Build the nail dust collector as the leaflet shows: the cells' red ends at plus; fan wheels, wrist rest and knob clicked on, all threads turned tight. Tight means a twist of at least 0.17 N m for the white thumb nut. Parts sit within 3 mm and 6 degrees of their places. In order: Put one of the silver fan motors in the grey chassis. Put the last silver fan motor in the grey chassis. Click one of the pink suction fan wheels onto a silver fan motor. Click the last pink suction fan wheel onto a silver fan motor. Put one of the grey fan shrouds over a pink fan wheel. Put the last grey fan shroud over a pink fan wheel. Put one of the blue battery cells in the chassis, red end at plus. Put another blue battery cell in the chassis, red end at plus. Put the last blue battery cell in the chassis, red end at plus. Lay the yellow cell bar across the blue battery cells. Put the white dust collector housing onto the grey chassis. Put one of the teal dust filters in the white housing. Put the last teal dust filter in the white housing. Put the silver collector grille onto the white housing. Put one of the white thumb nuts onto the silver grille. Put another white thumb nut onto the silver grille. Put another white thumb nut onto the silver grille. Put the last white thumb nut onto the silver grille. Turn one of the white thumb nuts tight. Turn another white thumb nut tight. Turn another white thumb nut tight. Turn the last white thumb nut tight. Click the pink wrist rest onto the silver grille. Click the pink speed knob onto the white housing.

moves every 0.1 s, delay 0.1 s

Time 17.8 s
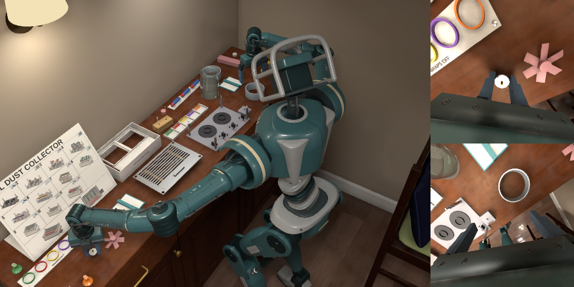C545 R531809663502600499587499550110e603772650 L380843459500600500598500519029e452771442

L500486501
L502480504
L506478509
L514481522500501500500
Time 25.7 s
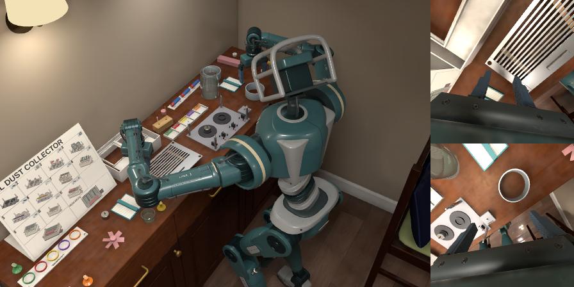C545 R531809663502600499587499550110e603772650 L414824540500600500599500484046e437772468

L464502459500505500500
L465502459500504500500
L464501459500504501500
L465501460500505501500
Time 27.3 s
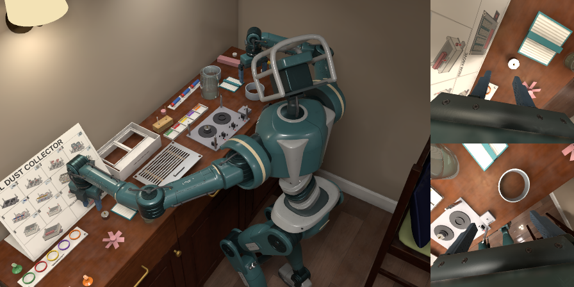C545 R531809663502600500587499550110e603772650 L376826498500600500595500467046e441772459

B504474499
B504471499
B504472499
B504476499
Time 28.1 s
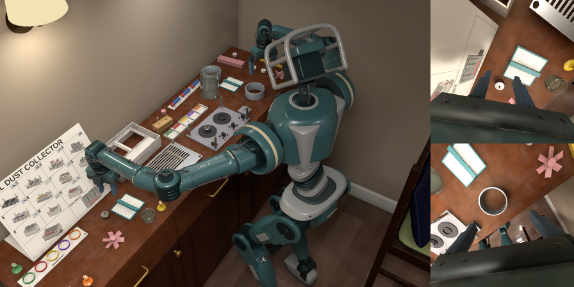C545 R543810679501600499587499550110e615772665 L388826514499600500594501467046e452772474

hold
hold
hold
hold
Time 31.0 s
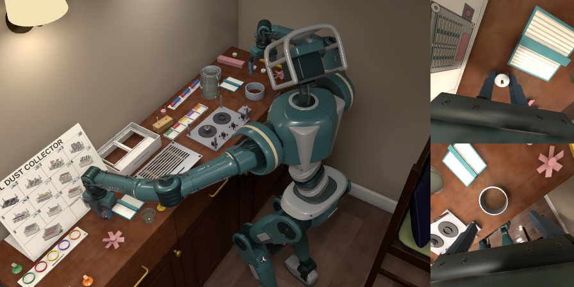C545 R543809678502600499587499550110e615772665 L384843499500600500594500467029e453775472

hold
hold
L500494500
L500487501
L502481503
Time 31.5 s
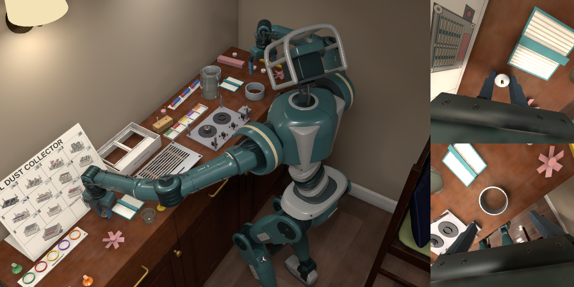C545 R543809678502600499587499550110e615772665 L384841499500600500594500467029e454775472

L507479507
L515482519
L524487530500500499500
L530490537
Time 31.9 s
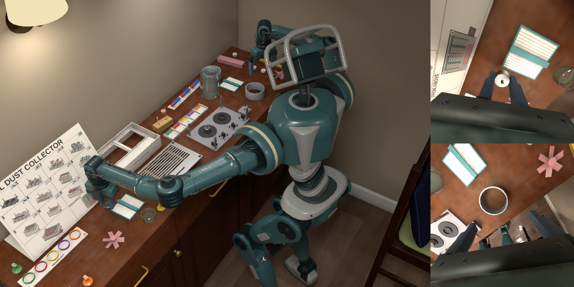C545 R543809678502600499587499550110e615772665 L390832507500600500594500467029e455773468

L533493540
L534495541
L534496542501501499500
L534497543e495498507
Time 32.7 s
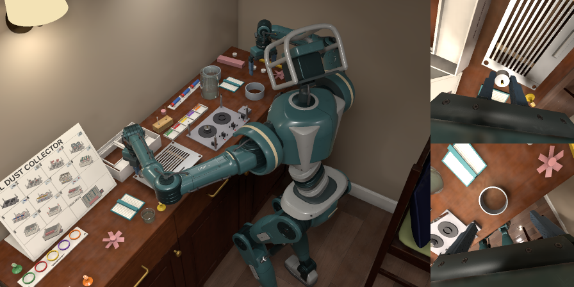C545 R543809678502600499587499550110e615772665 L418828541500600500594500466029e453773472

L534498542e489501525
L534498542500501500500e489502529
L534499542e490504530
L534499542e490502535
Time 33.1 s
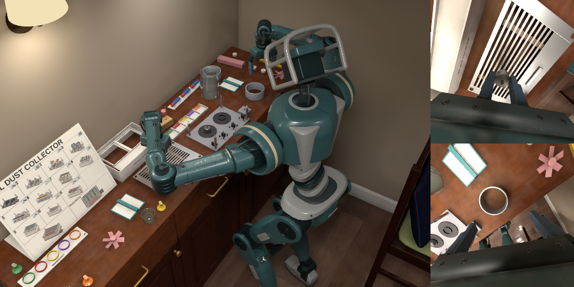C545 R543809678502600499587499550110e615772665 L435828561500600500594500465029e447774487

L534499542
L533499542
L534499542500501500500
L534500542
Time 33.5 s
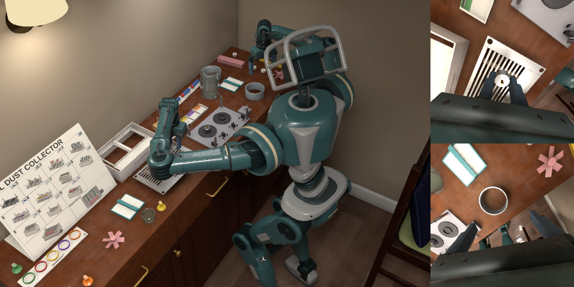C545 R543809678502600499587499550110e615772665 L448827577500600500594500465029e445774499

L534500542
L533501542
L533501542
L534501542500501500500e511500547
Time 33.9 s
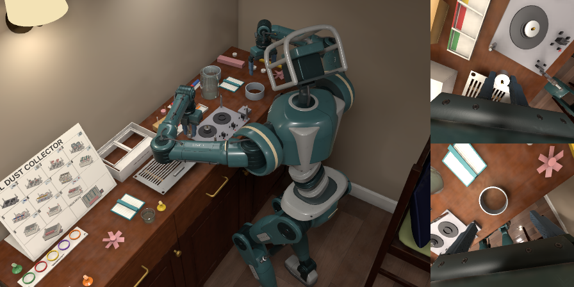C545 R543809678502600499587499550110e615772665 L463828596500600500593500464029e445776520

L534501542e514498546
L533503541e517499545
L533504542
L533504542501501500500
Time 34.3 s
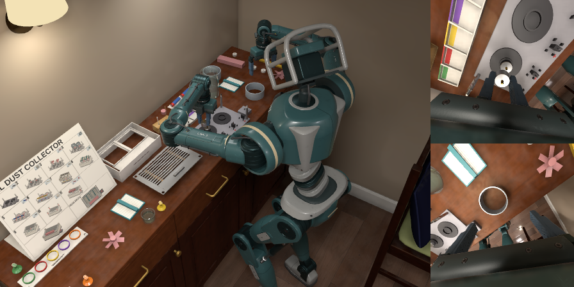C545 R543810678502600499587499550110e615772665 L478829614500600499593499464029e452776540

L533506541
L530509538
L526511533
L516512521
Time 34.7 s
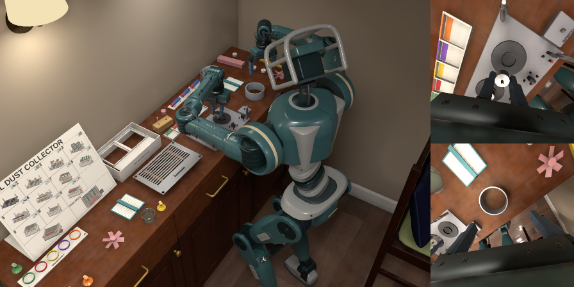C545 R543809678502600499587499550110e615772665 L494833632501600499593499463029e466778562

L508512510
hold
L500502500
hold
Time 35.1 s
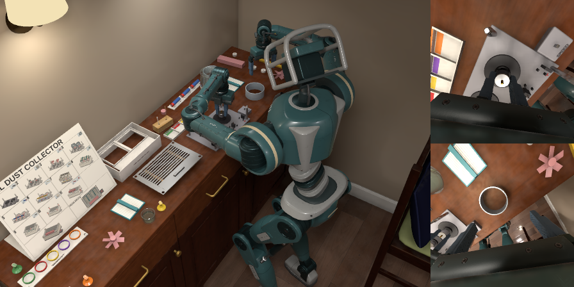C545 R543809678502600499587499550110e615772665 L496836635501600500593499463029e469780564

hold
L500502500
L500505500
L501506500
L500506500
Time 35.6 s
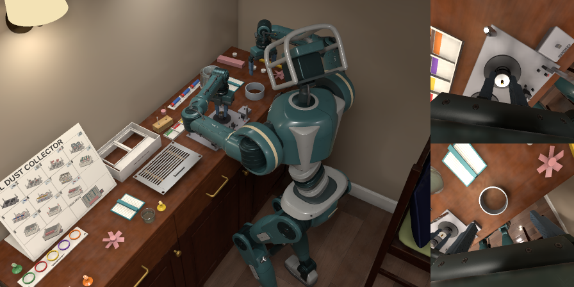C545 R543809678502600499587499550110e615772665 L496837635501600500593499463029e469781564

L500506500
L500506500e500499500
hold
hold
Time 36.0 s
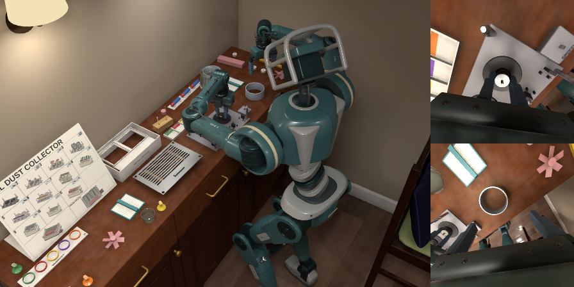C545 R543809678502600499587499550110e615772665 L496839635501600500593500463029e469781564

L500502500500501500500
hold
hold
L500502500500500500510
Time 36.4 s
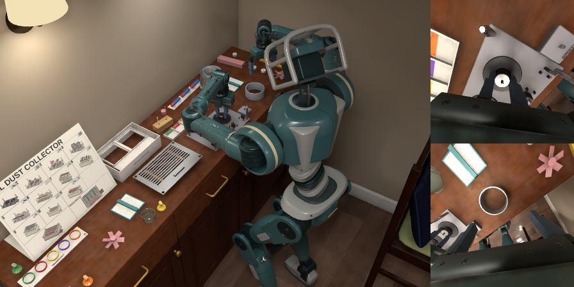C545 R543809678502600499587499550110e615772665 L496839635500600500593500462029e469781564

hold
hold
hold
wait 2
R503503504500502500460 L500493500
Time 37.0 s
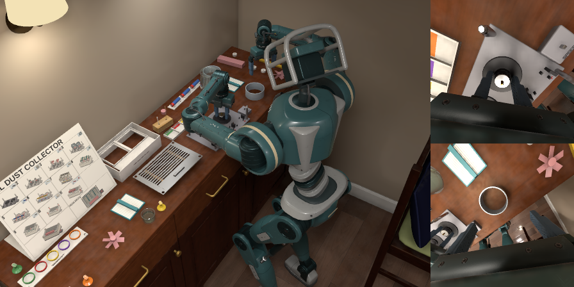C545 R543809678502600499587499550110e615772665 L496840635500600500593500462039e469781564

R506507509500504500460 L500486499
R512513517500507500460 L498481496
R517518524500510500460 L494479491
R522522530500513500460 L487482479
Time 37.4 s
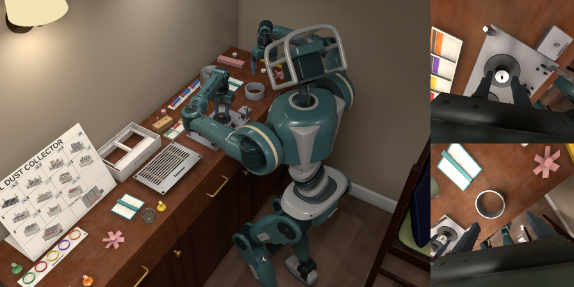C545 R545812682502600499590499545091e617773665 L496835634500600500593500462039e468779563

R524525533500515500460 L480486466
R525526534500515500462 L475490458500499500500
R525526535501515500500 L473492455e471494456
R525526536501515500500 L472494453
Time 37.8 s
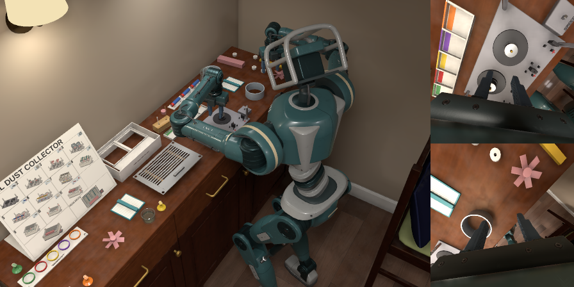C545 R555823695501600498597499525055e622776663 L487828622500600501593500463039e458777551

R525525535501515500500 L472496453
R523523531501514500500 L472497453
R520520527501512500500 L472497453499499499500
R514514519500508500500 L473498454
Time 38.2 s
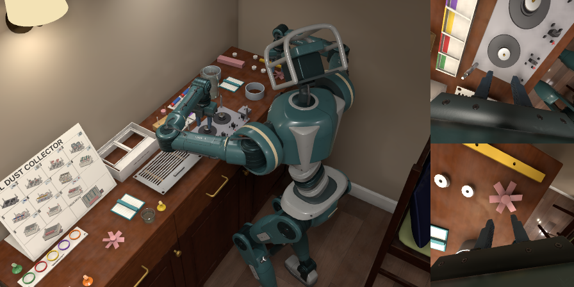C545 R566834710501600499600499503035e624778663 L475826601500600501593501463039e448775530

R508509512500505500500 L472499454
R503504505 L472499454
R501501501501501500500 L472499454e501495449
L473499454e505495450
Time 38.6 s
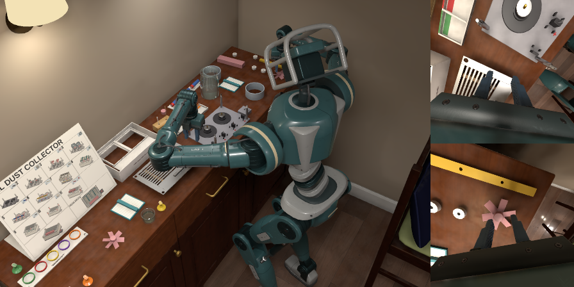C545 R570838716501600498600499494035e622780663 L462825581500600501593500464039e444775507

L472499454500499500500e508494449
Re501499500 L472500454
L472499454
L472498454
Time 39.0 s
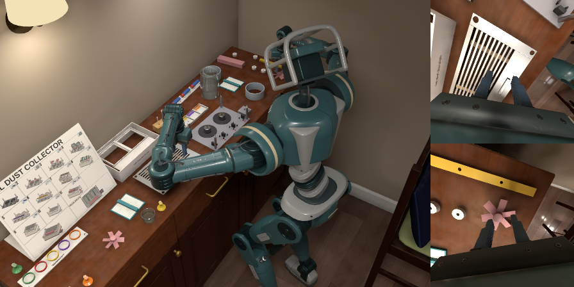C545 R570839716501600499600499494035e623780663 L450825561500600501594500465039e448773485

L472500454499499500500
L473500455
L473500454
L472500454
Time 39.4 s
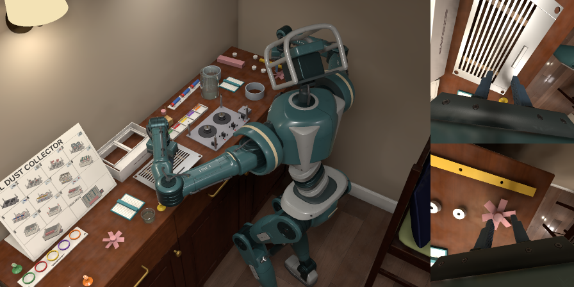C545 R570838716501600499600499494035e623779663 L438824541500600501594500465039e456771467

L472500454500499500500
L472500454
L472500454
L471500454
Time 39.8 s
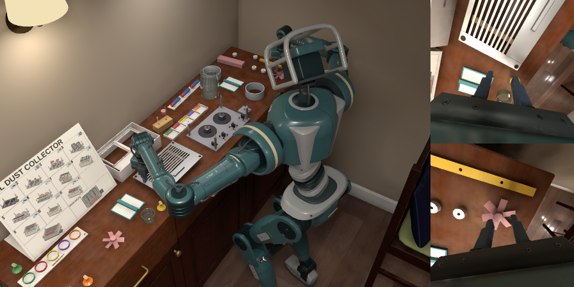C545 R570838716501600499600499494035e623779663 L425824521501600501594500466039e464770456

L472500454
L472500454500499501500
L472500455
L472500454
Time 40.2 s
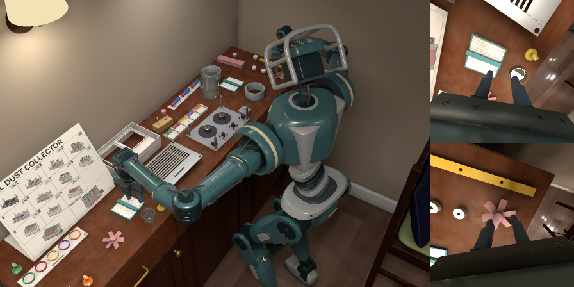C545 R570838716501600499600499494035e623779663 L413824501500600501594500466039e470769451

L472500454
L474500457
L477500462
L484500473
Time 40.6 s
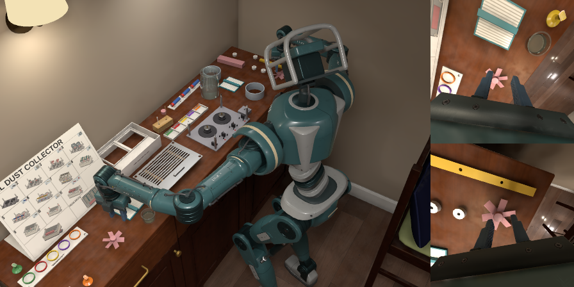C545 R570838716501600499600499494035e623779663 L401824481500600501594500467039e470768450

L490500485
L495500493499499501500
hold
hold
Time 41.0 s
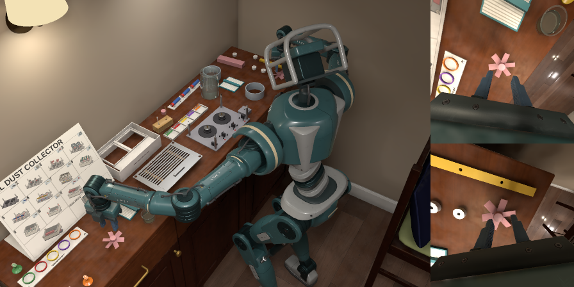C545 R570838716501600499600499494035e623779663 L396824473500600501594500467039e468769452

hold
R498500502
R496500503
R495500503
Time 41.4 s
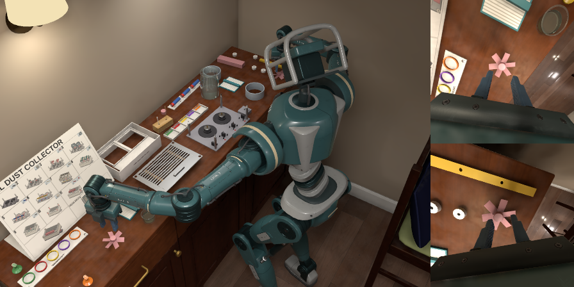C545 R570838716501600499600499494035e622779663 L396824473500600500595500467039e468769452

R496500502500499500500
R498500501
hold
hold
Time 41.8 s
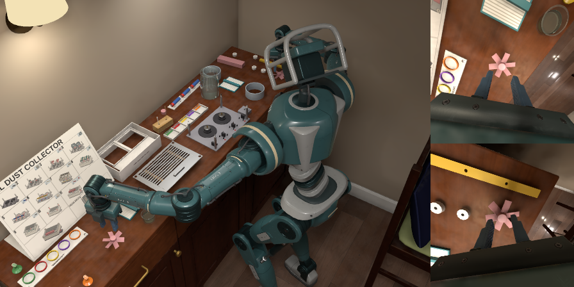C545 R568838717501600499600499494035e620779663 L396824473500600500595500467039e469769452

R500504501
R500508501
R500511500
R500510500
R500507500
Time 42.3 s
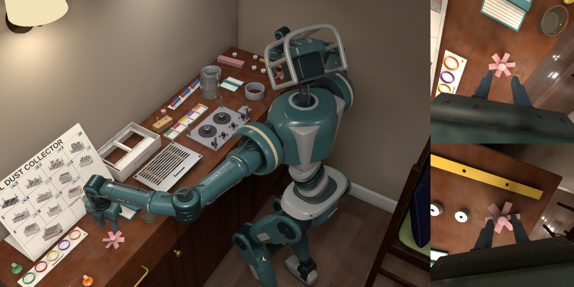C545 R568841717501600499600499494035e620780663 L396824473500600500595500467039e469769452

hold
hold
R500499500500500500465
hold
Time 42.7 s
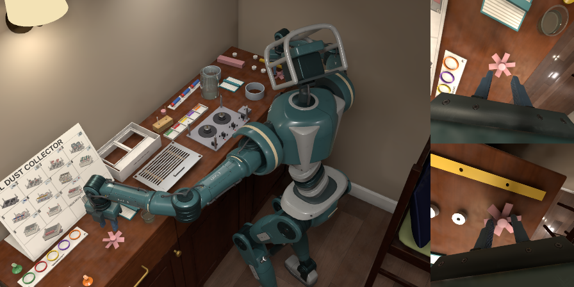C545 R568843717501600499600499495035e620781663 L396824473500600500595500467039e468769452

R500500500
hold
hold
hold
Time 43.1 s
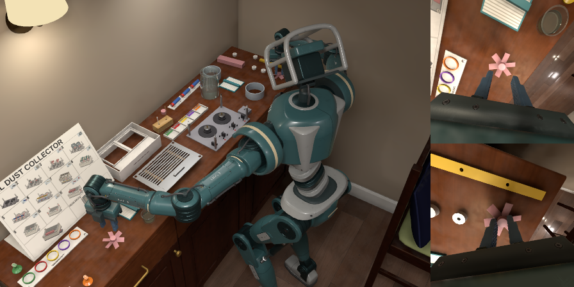C545 R568843717501600499600499495021e620781663 L396824473500600500595500467039e468769452

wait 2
R500494500
R500487500
R498479498
R494475493
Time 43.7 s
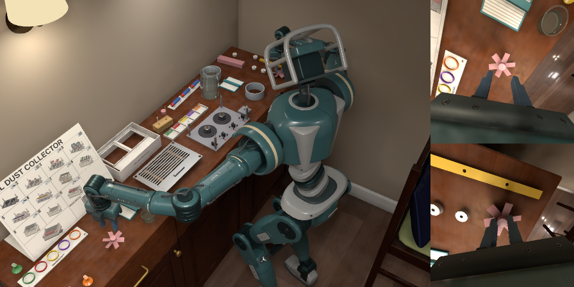C545 R568839717501600499600499494021e620780663 L396824473500600500595500467039e468769452

R484475482
R475479472499501499500
R469483465
R466487461499501500500
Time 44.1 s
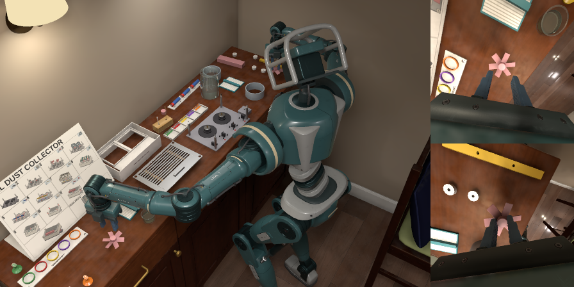C545 R560829709502600499600498494021e620777664 L396824473500600500595500467039e468769452

R465489460
R465491461
R464492460
R465493460500501500500
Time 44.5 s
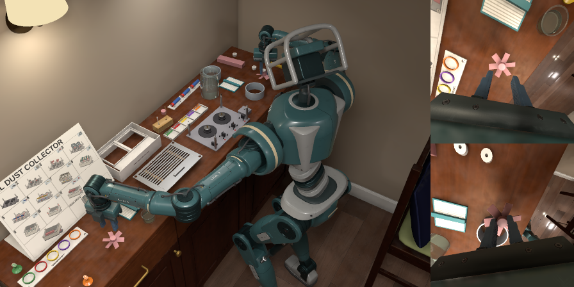C545 R543824689502600499600498493021e614777665 L396824473500600500595500467039e468769452

R465494459
R464494460499501500500
R464495460
R465496459
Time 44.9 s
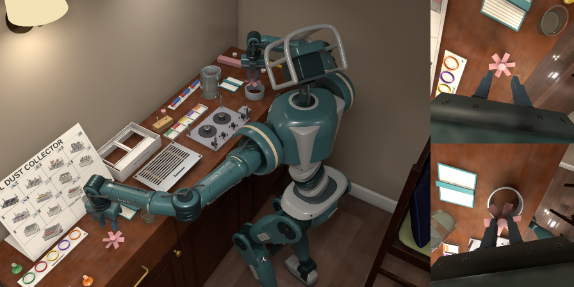C545 R530822674502600499600498491021e605777665 L396824473500600500595500467039e468769452

R465497460500501501500
R464497460
R464499459
R465501460
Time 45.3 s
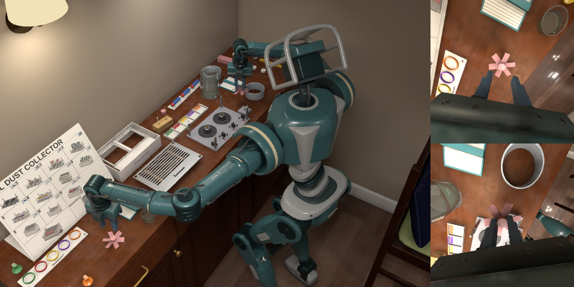C545 R515820656501600500600499490021e591777664 L396824473500600500595500467039e468769452

R465504460500501500500
R466508461
R471514467
R478519474
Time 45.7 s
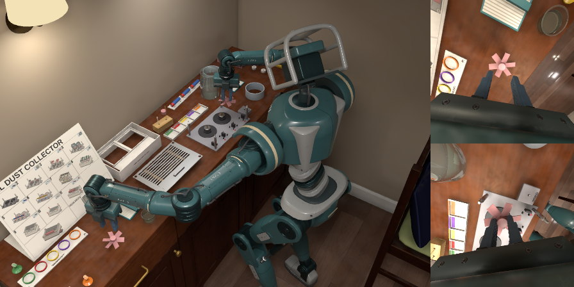C545 R500823639502600500599498489021e574778659 L396824473500600500595500467039e468769452

R487518485
R495515494
R499509499
hold
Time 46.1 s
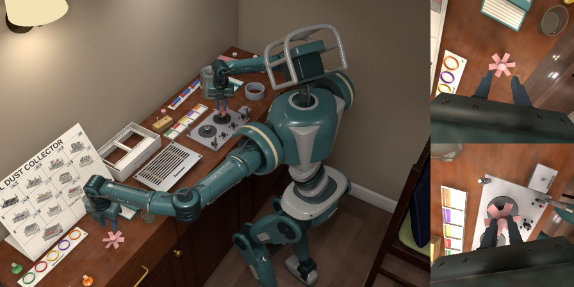C545 R495830633501600500599499489021e567782655 L396824473500600500595500467039e468768452

R500500501500501500500
R500499500
hold
hold
hold
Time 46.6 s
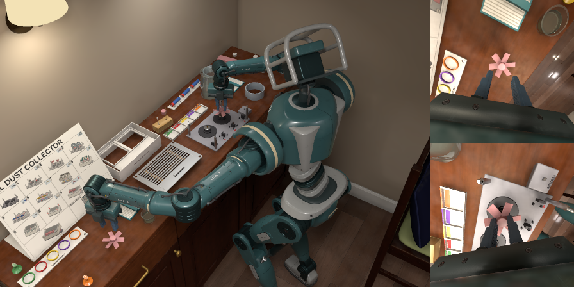C545 R495830633501600500599499489021e567782655 L396824473500600500595500467039e468769452

R500502500
R501504499500499500500
R501506499
R500505500
R500505500
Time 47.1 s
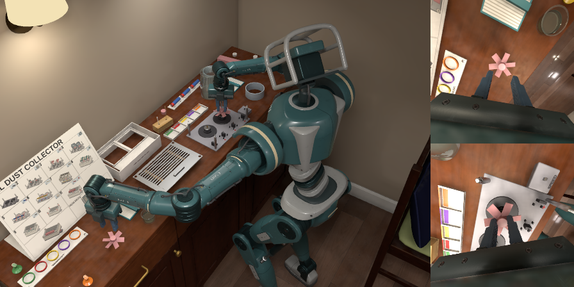C545 R495831633501600500599499490021e567783655 L396824473500600500595500467039e468769452

R500506500
R500507500
R500506500
R500503500
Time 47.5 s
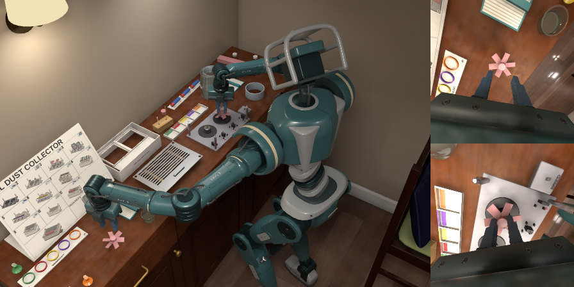C545 R495834633501600500599499489021e567784655 L396824473500600500595500467039e468769452

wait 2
R500506500
R500510500
R500514500
R500517500
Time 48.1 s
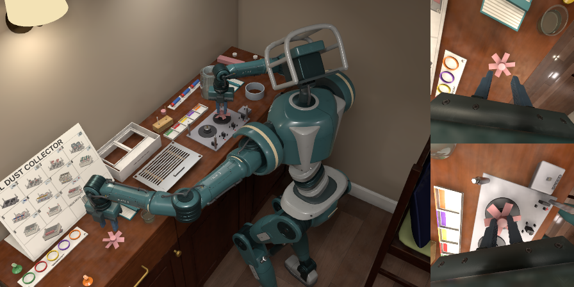C545 R495834633501600500599499489021e567784655 L396824473499600500595501467039e468768452

hold
hold
R501512500
R501508500
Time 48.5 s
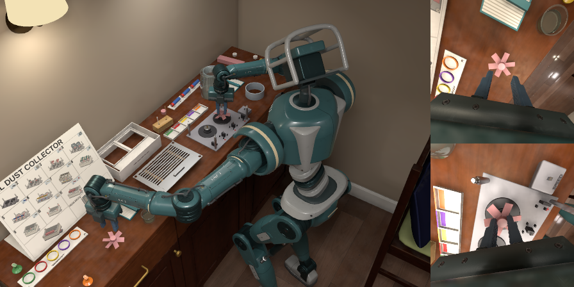C545 R495835633501600500599499489021e567784655 L396824473499600500595501467039e468768452

R500504500
R500501500
hold
hold
R500501500500500500510
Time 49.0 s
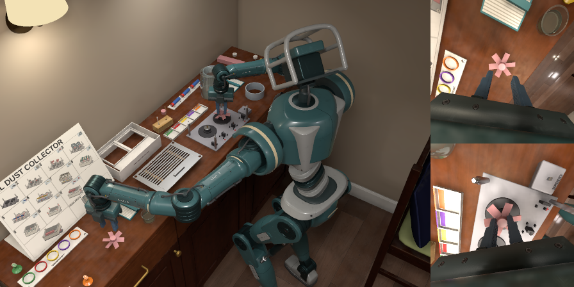C545 R495835633501600500599499489021e567784655 L396824473500600500595500467039e468769452

R500501500500500500508
hold
hold
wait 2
R501494500 L500506500500500499496
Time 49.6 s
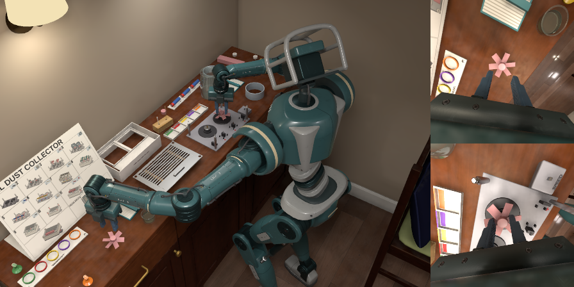C545 R495835633501600500599499489029e567784655 L396824473500600500595500467039e468769452

R501487501 L500513500
R504479505 L500523500500500500500
R509475511 L500529500
R519475522500499500500 L500525500
